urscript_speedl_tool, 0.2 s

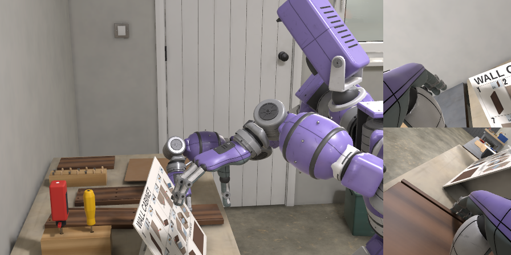R -30 773 1550, 1 100 -3, 16 -3 -99, 96, tips 16 -18 120, 21 112 120, 4 111 124, -13 112 118. L 19 467 1008, -24 97 -10, 91 26 33, 96, tips 15 12 123, 21 -106 124, 4 -106 125, -13 -107 122. Base. Camera 791, 0 29 96, 100 1 0

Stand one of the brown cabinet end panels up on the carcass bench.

speedl(in_tool([0.001, -0.001, -0.005, 0.00, 0.00, 0.00]), a=5) # right
rq_move(0) # right
set_thumb([-0.006, -0.001, 0.000]) # right
set_index([0.000, 0.000, 0.000]) # right
set_middle([0.000, 0.000, 0.000]) # right
set_ring([0.000, 0.000, 0.000]) # right
speedl(in_tool([0.000, 0.000, 0.000, 0.00, 0.00, 0.00]), a=5) # left
rq_move(0) # left
set_thumb([0.000, 0.000, 0.000]) # left
set_index([0.000, 0.000, 0.000]) # left
set_middle([0.000, 0.000, 0.000]) # left
set_ring([0.000, 0.000, 0.000]) # left
set_base([0.000, 0.000, 0.00])
